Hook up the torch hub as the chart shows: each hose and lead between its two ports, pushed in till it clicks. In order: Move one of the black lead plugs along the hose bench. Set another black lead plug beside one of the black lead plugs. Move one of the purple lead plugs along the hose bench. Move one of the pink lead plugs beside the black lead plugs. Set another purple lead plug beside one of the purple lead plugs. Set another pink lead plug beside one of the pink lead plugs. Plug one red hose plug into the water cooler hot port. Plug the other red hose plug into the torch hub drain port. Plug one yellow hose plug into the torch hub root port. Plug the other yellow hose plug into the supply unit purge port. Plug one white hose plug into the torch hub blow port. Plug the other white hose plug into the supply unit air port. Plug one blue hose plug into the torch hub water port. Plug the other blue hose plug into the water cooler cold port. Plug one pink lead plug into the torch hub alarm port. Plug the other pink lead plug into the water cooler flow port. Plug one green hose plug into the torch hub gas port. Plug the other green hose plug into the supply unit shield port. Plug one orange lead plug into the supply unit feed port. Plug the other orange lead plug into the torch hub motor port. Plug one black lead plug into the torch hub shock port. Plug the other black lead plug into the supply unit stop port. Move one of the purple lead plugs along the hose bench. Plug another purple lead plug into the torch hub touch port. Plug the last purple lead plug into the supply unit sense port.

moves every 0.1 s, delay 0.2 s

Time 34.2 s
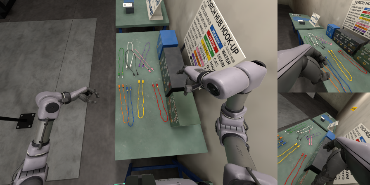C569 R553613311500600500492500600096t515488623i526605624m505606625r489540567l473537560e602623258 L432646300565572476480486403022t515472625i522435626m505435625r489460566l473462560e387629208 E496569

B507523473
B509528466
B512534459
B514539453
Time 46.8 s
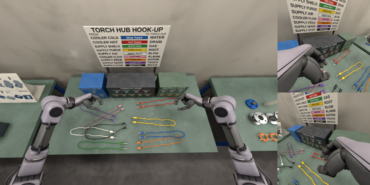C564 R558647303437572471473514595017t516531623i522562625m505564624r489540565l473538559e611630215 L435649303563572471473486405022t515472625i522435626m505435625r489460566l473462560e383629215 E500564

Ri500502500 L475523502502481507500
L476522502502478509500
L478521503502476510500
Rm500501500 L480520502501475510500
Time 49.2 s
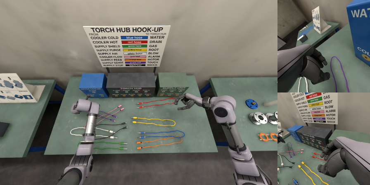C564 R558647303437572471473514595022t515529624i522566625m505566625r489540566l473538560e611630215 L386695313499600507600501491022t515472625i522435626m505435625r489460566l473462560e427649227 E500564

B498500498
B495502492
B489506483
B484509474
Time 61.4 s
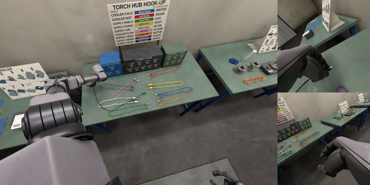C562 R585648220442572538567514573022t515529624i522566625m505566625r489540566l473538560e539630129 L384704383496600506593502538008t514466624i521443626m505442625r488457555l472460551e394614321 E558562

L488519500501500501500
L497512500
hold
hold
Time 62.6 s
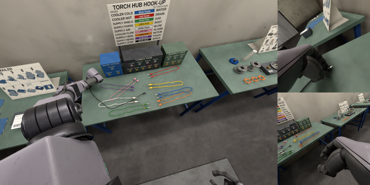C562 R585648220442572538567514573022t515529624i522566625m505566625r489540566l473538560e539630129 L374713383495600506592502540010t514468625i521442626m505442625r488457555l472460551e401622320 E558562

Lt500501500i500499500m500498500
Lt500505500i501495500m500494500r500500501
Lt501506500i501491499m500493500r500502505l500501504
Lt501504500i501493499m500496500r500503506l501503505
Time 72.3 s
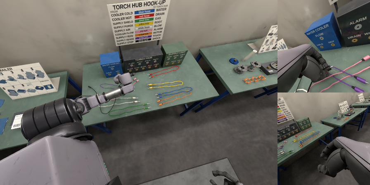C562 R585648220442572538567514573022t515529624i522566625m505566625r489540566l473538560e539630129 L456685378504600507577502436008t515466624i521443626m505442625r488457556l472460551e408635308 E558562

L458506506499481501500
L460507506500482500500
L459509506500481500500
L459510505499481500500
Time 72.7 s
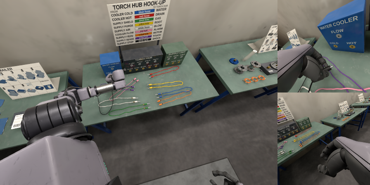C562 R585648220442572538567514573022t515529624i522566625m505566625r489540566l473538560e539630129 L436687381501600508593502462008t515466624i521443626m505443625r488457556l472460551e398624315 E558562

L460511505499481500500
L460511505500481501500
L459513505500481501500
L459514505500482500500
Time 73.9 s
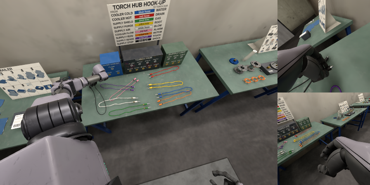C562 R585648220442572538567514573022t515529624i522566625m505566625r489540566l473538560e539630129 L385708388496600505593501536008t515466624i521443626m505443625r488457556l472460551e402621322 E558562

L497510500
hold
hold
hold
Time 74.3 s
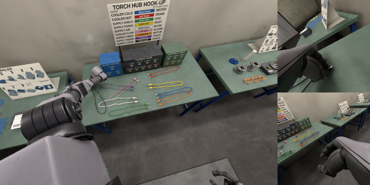C562 R585648220442572538567514573022t515529624i522566625m505566625r489540566l473538560e539630129 L383713388496600505592502539008t515466624i521443626m505443625r488457556l472460551e410625322 E558562

hold
hold
Lt502489497i499507498m500504499
Lt501496499i500502499m500501499
Lt500501500i500499500m500499500
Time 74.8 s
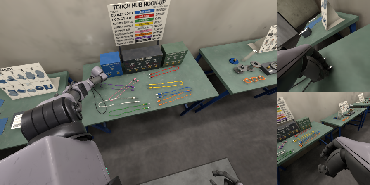C562 R585648220442572538567514573022t515529624i522566625m505566625r489540566l473538560e539630129 L383713388496600506592502539008t515466624i521443626m505443625r488457556l472460551e409625322 E558562

hold
Lt500501500i500499500m500499500
Li500499500m500499500
Lt500503500i500497500m500497500
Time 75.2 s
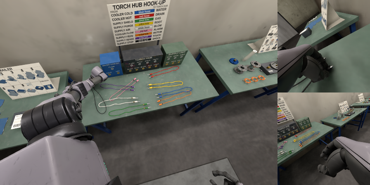C562 R585648220442572538567514573022t515529624i522566625m505566625r489540566l473538560e539630129 L383713388496600506592502539011t514468625i521442626m505441625r488457556l472460551e409625322 E558562

Lt500507500i501492500m500492500r500501503l500501502
Lt500506500i501493499m500491500r500501505l501502505
Lt501502500m500492500r500501505l501502506
Lm500495501r500501506l500501505
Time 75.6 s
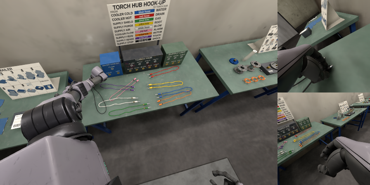C562 R585648220442572538567514573022t515529624i522566625m505566625r489540566l473538560e539630129 L383713388496600506592502539020t514472625i522437626m505437625r488458557l472460552e410625322 E558562

Lr500501505l500500503
Lt500499500i500501500m500501500r500501504l500500502
Lm500503500
hold
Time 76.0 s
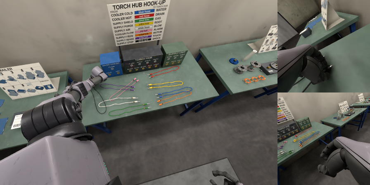C562 R585648220442572538567514573022t515529624i522566625m505566625r489540566l473538560e539630129 L383713388496600506592502538025t515473625i522434625m505431625r489459565l473462558e410625322 E558562

hold
L500498501
L500490500m500501500r500500501
L500481499
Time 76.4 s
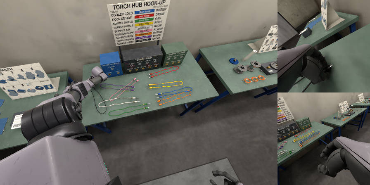C562 R585648220442572538567514573022t515529624i522566625m505566625r489540566l473538560e539630129 L383713388496600506592502538023t515472625i522435625m505433625r489460565l473462559e409625322 E558562

L500478496
L503481493
L503489494
L501496497
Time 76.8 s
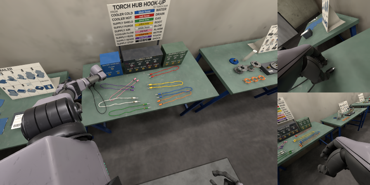C562 R585648220442572538567514573022t515529624i522566625m505566625r489540566l473538560e539630129 L383705386495600506592502538023t515472625i522435625m505434625r489460566l473462559e397617322 E558562

hold
hold
L503490499
L508481498500501500500
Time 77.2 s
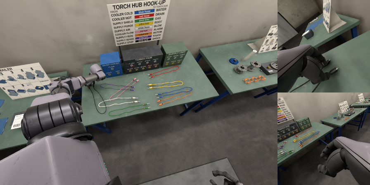C562 R585648220442572538567514573022t515529624i522566625m505566625r489540566l473538560e539630129 L384704385496600506592502538023t515472625i522435625m505434625r489460566l473462559e396615322 E558562

L518477495500507500500
L530479490500512500500
L538485486499516500500
L539491486499518499500
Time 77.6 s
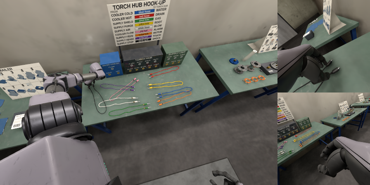C562 R585648220442572538566514573022t515529624i522566625m505566625r489540566l473538560e539630129 L391696383496600507595502530023t515472625i522435625m505434625r489460566l473462559e389603325 E558562

L538495487499520499500
L537496487500521500500
L536498488500521500500
L535499488500521499500
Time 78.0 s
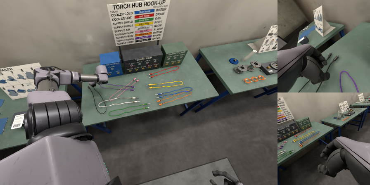C562 R585648220442572538567514573022t515529624i522566625m505566625r489540566l473538560e539630129 L405693378497600507600502506023t515472625i522435625m505434625r489460566l473462559e386601324 E558562

L534500489500522499500
L532500490500522500500
L531500490500522500500
L531500489500522500500
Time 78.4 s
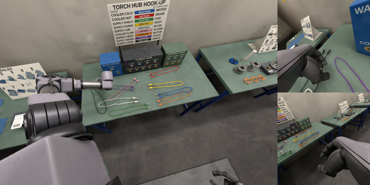C562 R585648220442572538567514573022t515529624i522566625m505566625r489540566l473538560e539630129 L420692373500600507597502474023t515472625i522435625m505434625r489460566l473462559e386611316 E558562

L531500490500522499500
L530500490500522499500
L530500490501522500500
L530500490501522500500
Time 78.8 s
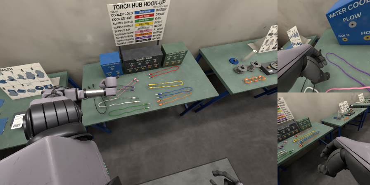C562 R585648220442572538567514573022t515529624i522566625m505566625r489540566l473538560e539630129 L433692369502600506583501444023t515472625i522435625m505434625r489460566l473462559e388621307 E558562

L531501489500522499500
L530501490500522499500
L531501490500523500500
L531501490500522500500
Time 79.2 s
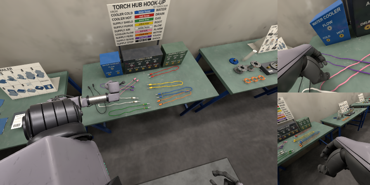C562 R585648220442572538567514573022t515529624i522566625m505566625r489540566l473538560e539630129 L448692364504600505557502418023t515472625i522435625m505434625r489460566l473462559e392630297 E558562

L531501490500522499500
L531501490500522499500
L531501489500522499500
L534501489500521499500
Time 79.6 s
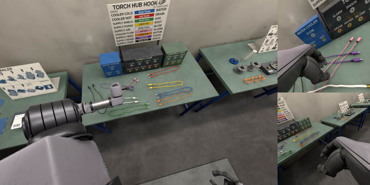C562 R585648220442572538567514573022t515529624i522566625m505566625r489540566l473538560e539630129 L461692360506600503528502404023t515472625i522435625m505434625r489460566l473462559e396636290 E558562

L535501489500521499500
L535502488500521500500
L537502487500521500500
L538503487500519499500
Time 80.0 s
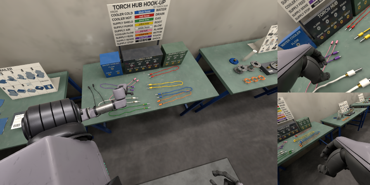C562 R585648220442572538567514573022t515529624i522566625m505566625r489540566l473538560e539630129 L474693356507600502500502400023t515472625i522435625m505434625r489460566l473462559e404642283 E558562

L537503488500517499500
L533503489500514500500
L525502492500509500500
L518501494500506499500
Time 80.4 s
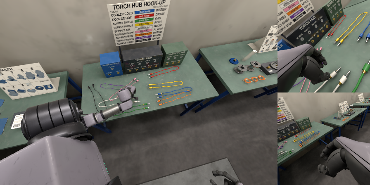C562 R585648220442572538567514573022t515529624i522566625m505566625r489540566l473538560e539630129 L490694350507600500474502404023t515472625i522435625m505434625r489460566l473462559e415648277 E558562

L508500497
hold
hold
hold
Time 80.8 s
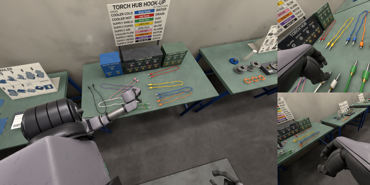C562 R585648220442572538567514573022t515529624i522566625m505566625r489540566l473538560e539630129 L496694348507600500467502406023t515472625i522435625m505434625r489460566l473462559e420650275 E558562

B503503503
B512510512
B523521523
B533531534
B539537540
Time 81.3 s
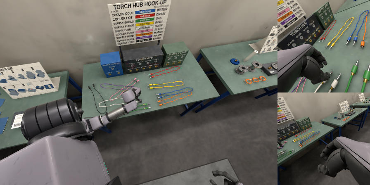C562 R585648220442572538567514573022t515528624i522566625m505566625r489540566l473538560e539630129 L496695348508600499467502406023t515472625i522435625m505434625r489460566l473462559e419649275 E558562

B540538541
B536534536
B527526527
B517516517
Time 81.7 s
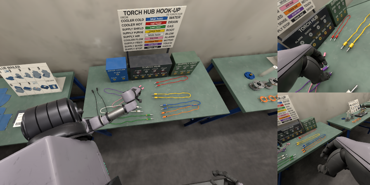C562 R585648221442572538566514573022t515529624i522566625m505566625r489540566l473538560e539631129 L496694349508600500467502406023t515472625i522435625m505434625r489460566l473462559e419650274 E558562

hold
hold
hold
hold
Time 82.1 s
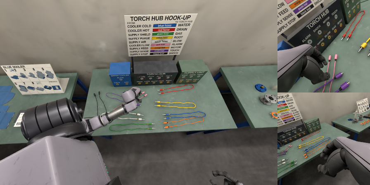C562 R585648221442572538566514573022t515529624i522566625m505566625r489540566l473538560e539630129 L496694348508600499467502406023t515472625i522435625m505434625r489460566l473462559e419649275 E558562

hold
hold
L502508499
L505516498500499500500
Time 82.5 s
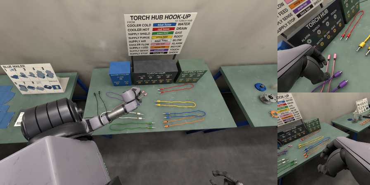C562 R585648220442572538567514573022t515528624i522566625m505566625r489540566l473538560e539630129 L496694348508600500467502406023t515472625i522435625m505434625r489460566l473462559e419649275 E558562

L509522496
L512525494500498500500
L512526495
L511527495500498500500
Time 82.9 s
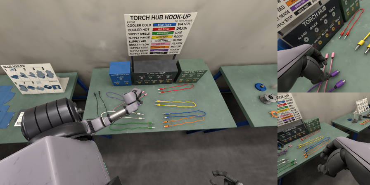C562 R585648220442572538567514573022t515529624i522566625m505566625r489540566l473538560e539630129 L499703347507600499468502405023t515472625i522435625m505434625r489460566l473462559e425651271 E558562

L506522497
L502517498
L498510496
L497503492
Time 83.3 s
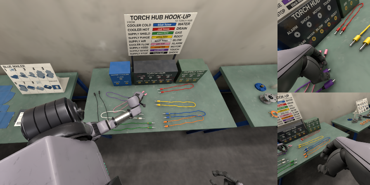C562 R585648220442572538567514573022t515528624i522566625m505566625r489540566l473538560e539630129 L502712345507600499470502405023t515472625i522435625m505434625r489460566l473462559e430652269 E558562

L496500490
L496499490
L498496495
L499491501
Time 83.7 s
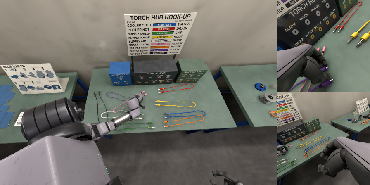C562 R585648220442572538567514573022t515529624i522566625m505566625r489540566l473538560e539630129 L501713342507600500470502405022t515472625i522435625m505434625r489460566l473462559e429652266 E558562

L496484506
L490481509
L487485511
L489491512
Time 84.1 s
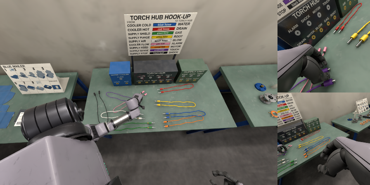C562 R585648220442572538567514573022t515528624i522566625m505566625r489540566l473538560e539630129 L499707343507600500470502405022t515472625i522435625m505434625r489460566l473462559e426651267 E558562

L493496508
hold
hold
hold
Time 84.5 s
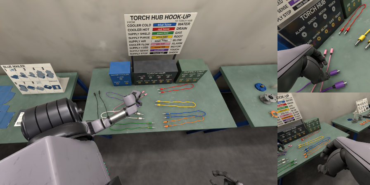C562 R585648220442572538567514573022t515529624i522566625m505566625r489540566l473538560e539630129 L495705347507600500470502405022t515472625i522435625m505434625r489460566l473462559e422650271 E558562

L505505497500503500500
L510510494500507500500
L515513490500510500500
L517513489500511500500
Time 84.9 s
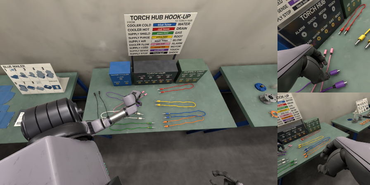C562 R585648220442572538567514573022t515528624i522566625m505566625r489540566l473538560e539630129 L497707345507600499465502406022t515472625i522435625m505434625r489460566l473462559e423651270 E558562

L514513491500508500500
L508513495500505500500
L499509499
L493503503500501499500
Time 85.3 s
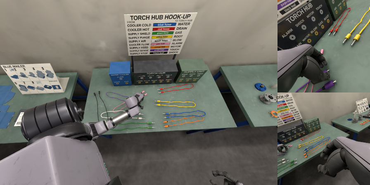C562 R585648220442572538567514573022t515528624i522566625m505566625r489540566l473538560e539630129 L503713342507600498454502411022t515472625i522435625m505434625r489460566l473462559e428652268 E558562

L490501505
L490501505
L491501505
L492501504
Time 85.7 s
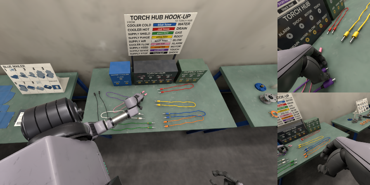C562 R585648220442572538567514573022t515528624i522566625m505566625r489540566l473538560e539630129 L500714343507600498454502411022t515472625i522435625m505434625r489460566l473462559e424651270 E558562

L494501503
hold
hold
hold
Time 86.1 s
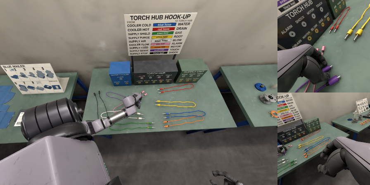C562 R585648220442572538567514573022t515529624i522566625m505566625r489540566l473538560e539630129 L497714345508600498454502411022t515472625i522435625m505435625r489460566l473462559e422650271 E558562

Lt499496500i500503500m500503500
L500502500t500495500i500504500m500505500
Lt500494500i500505500m500505500
Lt500494500i500505500m500505500
Lt500493499i500505500m500505500
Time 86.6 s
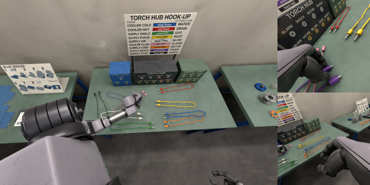C562 R585648220442572538567514573022t515529624i522566625m505566625r489540566l473538560e539630129 L497714345507600498454502411017t515470625i522438625m505439625r489460566l473462559e422650272 E558562

Lt500492499i500505500m500505500
Lt500491499i500505500m500505500
Lt501490497i500503498m500503498r500500499
Lt502475491i499510496m500509495r500500497l500500498
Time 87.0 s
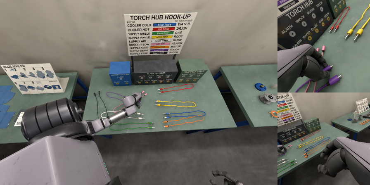C562 R585648220442572538567514573022t515529624i522566625m505566625r489540566l473538560e539630129 L498713345507600498454502411010t515468626i521443626m505443626r489460566l473462559e422650272 E558562

L499497499t504465484i499515493m500514492
L499487501t503472488i499513495m500512494r500500497l500500497
L497476510500497500500t503478492i499511496m500510495r500500497
L492471522500491500500t502486495i499507497m500507496l500500498
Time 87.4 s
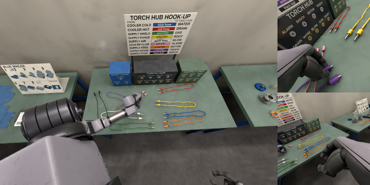C562 R585648220442572538567514573022t515528624i522566625m505566625r489540566l473538560e539630129 L497711345507600498454502411007t515465625i521443625m505443625r489460563l473462557e421650272 E558562

L488475533500486500500t502487495m500506497r500500497l500500498
L485485539500482500500t501488496r500500497l500500498
L484496541500481501500i500506498m500505498l500499498
L484503542500481501500t502486496m500506498r500499497l500499498
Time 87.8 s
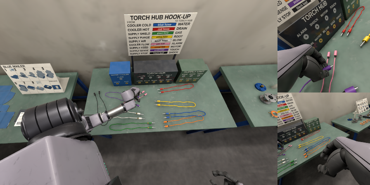C562 R585648220442572538567514573022t515528624i522566625m505566625r489540566l473538560e539630129 L491702359508600499474501403008t515466625i521443625m505443625r489459559l473462554e418648282 E558562

L486512537501482500500t502485495i499507498m500506497l500499498
L488521529501485500500t502484495m500507497l500499498
L492526518500490501500i499508497r500499499
L496524510500494501500t502485495l500499499
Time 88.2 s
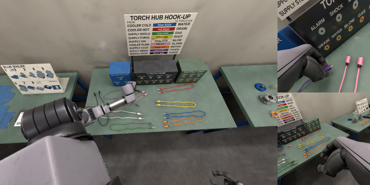C562 R585648220442572538567514573022t515528624i522566625m505566625r489540566l473538560e539630129 L486708374507600501498501400008t515466624i521442625m505443625r488459557l472461551e422647292 E558562

L499516503r500499499
L500507499
L500502499t502490497i500505498m500505498
hold
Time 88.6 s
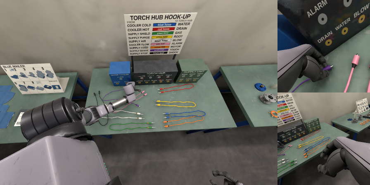C562 R585648220442572538567514573022t515528624i522566625m505566625r489540566l473538560e539630129 L485713375507600501501501400008t515466624i521443625m505443625r488457556l472460551e426648292 E558562

hold
Lt500495499i500503499m500503499
Lt499500500i500501500m500501500
Li500499500m500499500
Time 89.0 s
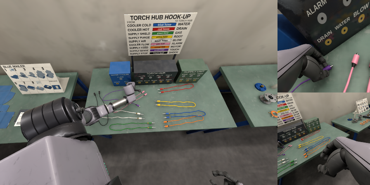C562 R585648220442572538567514573022t515528624i522566625m505566625r489540566l473538560e539630129 L485713375507600502501501400009t515466625i521442625m505443625r488457556l472460551e426648292 E558562

Lt500500499
Lt500500499i500499500m500499500
Lt500501500i500499500m500499500
Lt500505500i500495500m500494499r500500501
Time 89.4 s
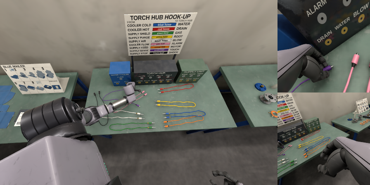C562 R585648220442572538567514573022t515528624i522566625m505566625r489540566l473538560e539630129 L485713375507600502501501400012t515468624i522441625m505441626r488457556l472460551e426648292 E558562

Lt500505500i501494500m500492499r500502505l500501504
Lt500503500m500494500r500501505l501503505
Lr500501505l501502506
Lr500501505l500501505
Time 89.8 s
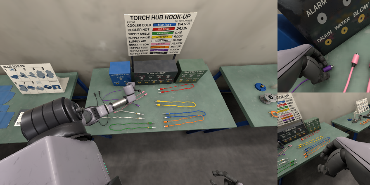C562 R585648220442572538567514573022t515528624i522566625m505566625r489540566l473538560e539630129 L485713375507600502501501400022t515472624i522435625m505434625r488459560l473461554e426648292 E558562

Lm500501500r500501505
Ll500500502
hold
L500497498
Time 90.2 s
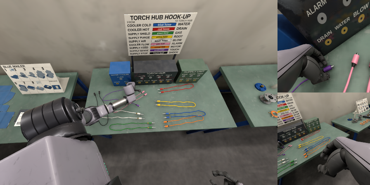C562 R585648220442572538567514573022t515528624i522566625m505566625r489540566l473538560e539630129 L485713375507600502501501400022t515472625i522435625m505434625r489460565l473462559e426648292 E558562

L500491495
L498486494
L496482496
L495483501
